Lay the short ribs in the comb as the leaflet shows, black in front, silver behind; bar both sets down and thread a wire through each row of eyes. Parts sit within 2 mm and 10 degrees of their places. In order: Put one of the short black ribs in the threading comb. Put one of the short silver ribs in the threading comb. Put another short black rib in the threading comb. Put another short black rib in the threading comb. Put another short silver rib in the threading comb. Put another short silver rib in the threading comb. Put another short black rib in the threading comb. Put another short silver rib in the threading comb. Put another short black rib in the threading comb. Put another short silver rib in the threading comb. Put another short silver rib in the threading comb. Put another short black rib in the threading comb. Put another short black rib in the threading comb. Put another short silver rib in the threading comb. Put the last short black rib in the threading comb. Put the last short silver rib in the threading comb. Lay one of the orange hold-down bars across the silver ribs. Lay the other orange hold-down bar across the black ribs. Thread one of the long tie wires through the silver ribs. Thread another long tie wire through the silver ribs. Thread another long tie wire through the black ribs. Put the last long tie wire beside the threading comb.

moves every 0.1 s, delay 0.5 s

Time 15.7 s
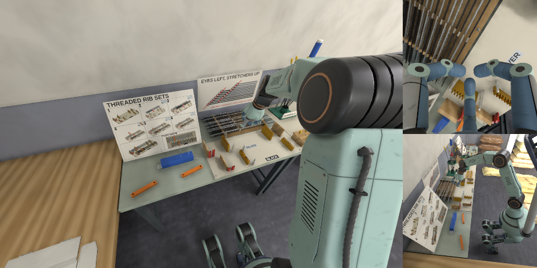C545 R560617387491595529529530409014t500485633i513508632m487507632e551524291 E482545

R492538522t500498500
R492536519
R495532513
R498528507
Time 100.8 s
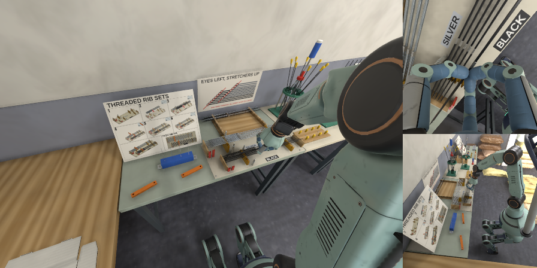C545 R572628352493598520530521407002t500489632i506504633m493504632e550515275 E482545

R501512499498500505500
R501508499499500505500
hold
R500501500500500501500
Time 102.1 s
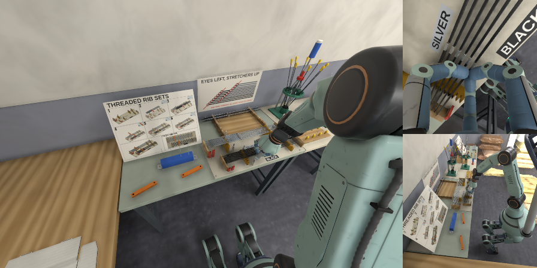C545 R572639352486597518529521407001t500489632i506504632m493504633e554519283 E482545

Rm492504502
R500495496m492504503
R501485491m492504503
R499475496
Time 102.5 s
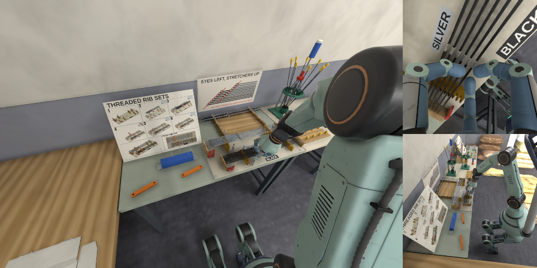C545 R572639352486597518529522407014t500483633i514508632m489506631e554519283 E482545

R496469512m498501501
R491475529m503498500
R486490541501500499500m504498499
R483501547503500499500m504498499
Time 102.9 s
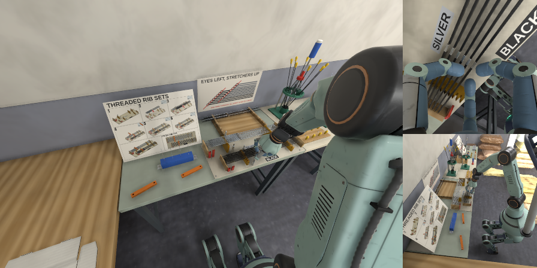C545 R573638352486597518529521407019t500482633i516509632m485509631e554519283 E482545

R482505549
R482506548503500500500
R482506549504500500500
R483505549504500499500
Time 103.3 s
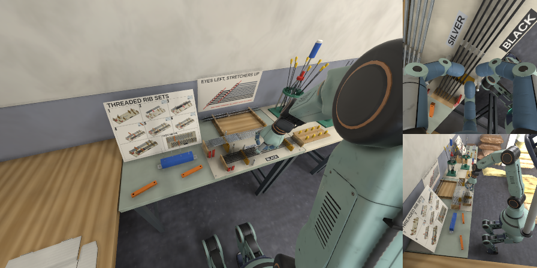C545 R571627356486597518529521407023t500482633i516509632m480511634e552517279 E482545

R483506549
R482506549503500500500
R482506549504500500500
R483506549504501499500
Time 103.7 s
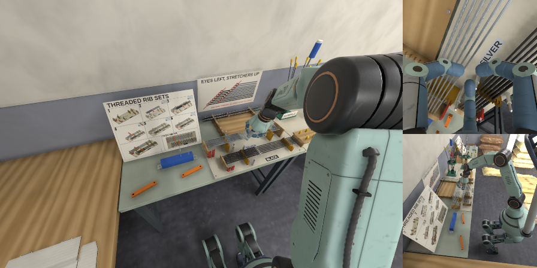C545 R564628377487597521529524407020t500482633i516509632m484509633e553524291 E482545

R483506549504501499500
R482506549504500500500
R482506550503500500500
R485511542503500499500
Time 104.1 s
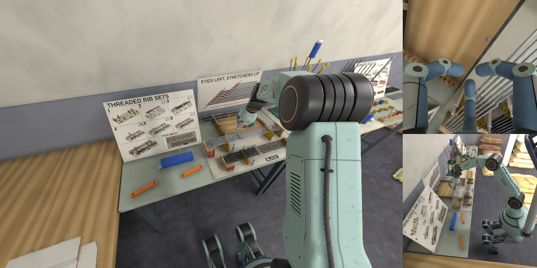C545 R556630398488596524529526408020t500482633i516509632m484509633e552535305 E482545

R491519527
R496521514
R498518506
R499511502
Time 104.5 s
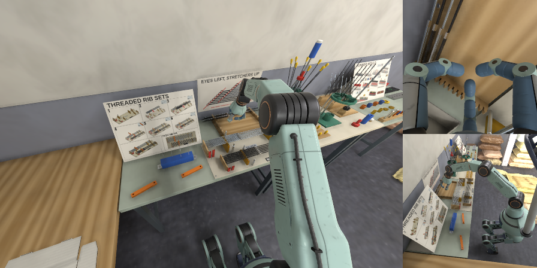C545 R549632420490595528529530409020t500482633i516509632m484509633e550552318 E482545

hold
hold
hold
Ri499500500m501499500
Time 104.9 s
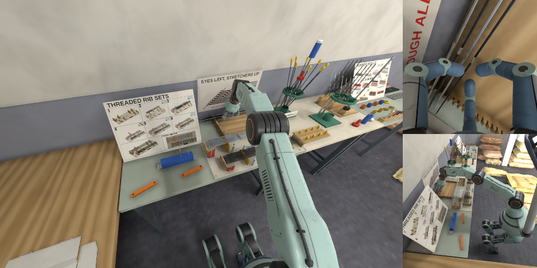C545 R544639432491595530529531410020t500482633i516509632m484509633e549572327 E482545

Rt500503501i496498500m504497500
R501502500500500500500
Rt500504501i496498500m505498500
Rt500504501i496497500m505498500
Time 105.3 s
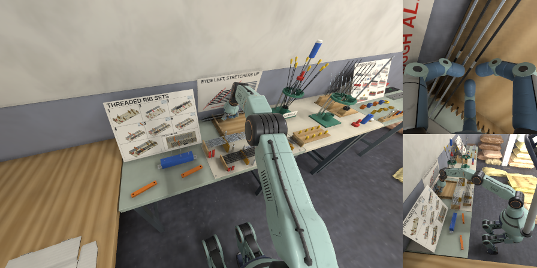C545 R544641433491595531529532410020t500483632i516509632m484509633e549573328 E482545

R500503499i496497500m505498499
Rt500503501i496497500m505497500
Rt500498501i496497500m504497500
Rt500498500i495497500m504497500
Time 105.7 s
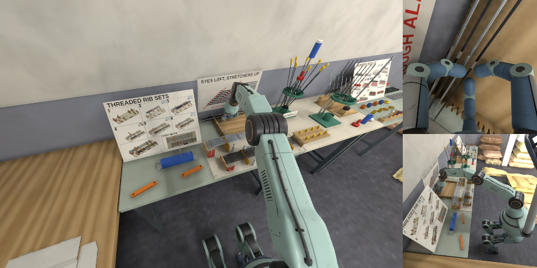C545 R544641433490594531529533410013t500485632i513507632m487507633e549573327 E482545

Ri495497499m504497499
Rt500502499i498498497m502498497
Rt500505498i496497495m505497495
hold
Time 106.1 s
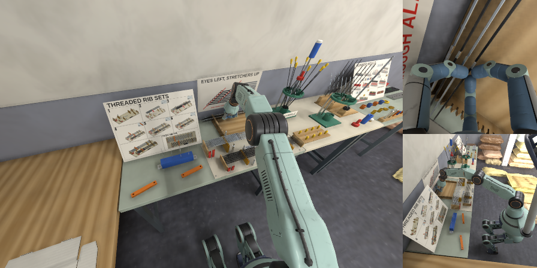C545 R544641433491594531529533410005t500489633i509506633m492505633e549572327 E482545

R500498500
R500492500t500503499m504496496
R500484500
R500476500
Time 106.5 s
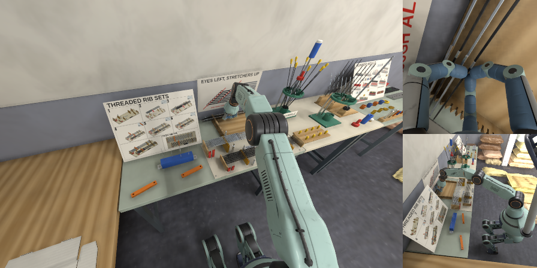C545 R544642433491595531529533410003t500488632i507505634m494505633e549572327 E482545

R502469495
R505464488
R508463476
R511467466499500500500
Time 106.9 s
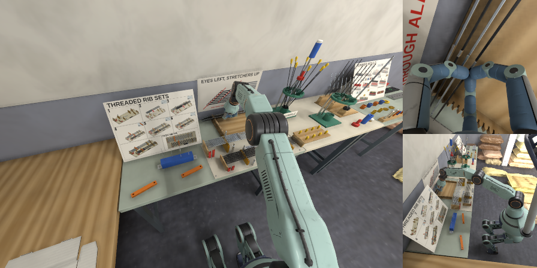C545 R544639433491595531529532410002t500489631i507505633m494504633e549572327 E482545

R515476457498500499500
R517488452496500499500
R516496450495500499500
R517499450494500498500
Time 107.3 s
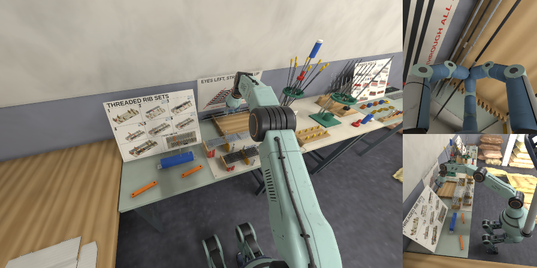C545 R546626429491594531529533410002t500489631i507505633m494504633e550564324 E482545

R517499450494500498500
R518499451
R519500451497500499500
R519501450
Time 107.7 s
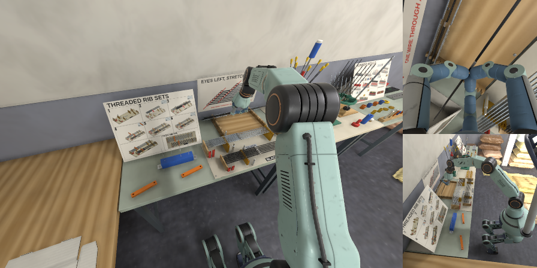C545 R552617410491595529529530409002t500489631i507505633m494504633e550541310 E482545

R519501450
R520500450
R519503452
R518508453
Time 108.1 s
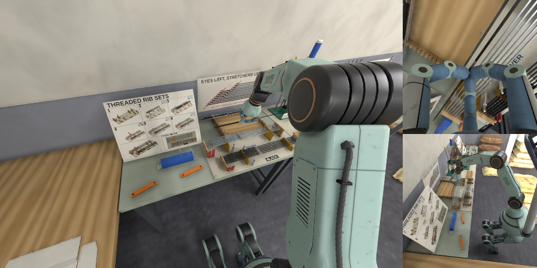C545 R559617388493597524530525408002t500489631i507504633m494504633e551527295 E482545

R515517460
R511527469
R506525482
R503512493
